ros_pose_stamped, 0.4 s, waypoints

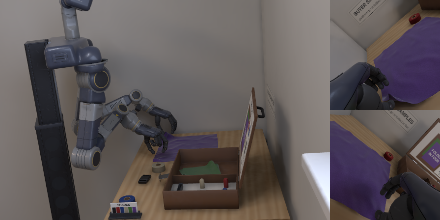R 320 -74 45, 16 -7 -98, 91 -38 18, 32, tips 15 23 124, 24 70 125, 6 70 125, -10 41 65, -22 39 60. L 422 167 44, 16 -7 -99, -91 38 -17, 32, tips 15 -23 124, 21 -70 125, 4 -71 125, -12 -71 122, -28 -73 109. Base. Camera 4 -1852 696, 20 95 -25, 97 -23 -10
right_pose: {position: {x: 0.3203, y: -0.0743, z: 0.0447}, orientation: {x: 0.829, y: 0.552, z: 0.048, w: 0.074}}
right_gripper: {position: 0.0321}
right_thumb: {thumb_x: 0.0153, thumb_y: 0.0231, thumb_z: 0.1244}
right_index: {index_x: 0.0237, index_y: 0.0701, index_z: 0.1253}
right_middle: {middle_x: 0.0062, middle_y: 0.0702, middle_z: 0.1252}
right_ring: {ring_x: -0.0099, ring_y: 0.0411, ring_z: 0.0653}
right_little: {little_x: -0.0217, little_y: 0.0395, little_z: 0.0596}
left_pose: {position: {x: 0.4216, y: 0.1673, z: 0.0438}, orientation: {x: -0.551, y: 0.830, z: -0.072, w: 0.047}}
left_gripper: {position: 0.0320}
left_thumb: {thumb_x: 0.0149, thumb_y: -0.0233, thumb_z: 0.1244}
left_index: {index_x: 0.0206, index_y: -0.0700, index_z: 0.1253}
left_middle: {middle_x: 0.0038, middle_y: -0.0705, middle_z: 0.1255}
left_ring: {ring_x: -0.0122, ring_y: -0.0709, ring_z: 0.1215}
left_little: {little_x: -0.0278, little_y: -0.0729, little_z: 0.1093}
base: {forward: 0.0000, left: 0.0000, turn_left: 0.000}

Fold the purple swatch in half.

right_pose: {position: {x: 0.3698, y: -0.1053, z: 0.1222}, orientation: {x: 0.770, y: 0.638, z: 0.002, w: -0.001}}
right_gripper: {position: 0.0320}
right_thumb: {thumb_x: 0.0153, thumb_y: 0.0229, thumb_z: 0.1244}
right_index: {index_x: 0.0235, index_y: 0.0703, index_z: 0.1257}
right_middle: {middle_x: 0.0062, middle_y: 0.0701, middle_z: 0.1252}
right_ring: {ring_x: -0.0099, ring_y: 0.0402, ring_z: 0.0659}
right_little: {little_x: -0.0215, little_y: 0.0395, little_z: 0.0592}
left_pose: {position: {x: 0.4800, y: 0.1541, z: 0.1214}, orientation: {x: -0.462, y: 0.884, z: 0.035, w: 0.061}}
left_gripper: {position: 0.0318}
left_thumb: {thumb_x: 0.0151, thumb_y: -0.0227, thumb_z: 0.1247}
left_index: {index_x: 0.0206, index_y: -0.0704, index_z: 0.1253}
left_middle: {middle_x: 0.0038, middle_y: -0.0703, middle_z: 0.1249}
left_ring: {ring_x: -0.0120, ring_y: -0.0706, ring_z: 0.1215}
left_little: {little_x: -0.0278, little_y: -0.0732, little_z: 0.1091}
base: {forward: -0.0001, left: 0.0000, turn_left: 0.000}
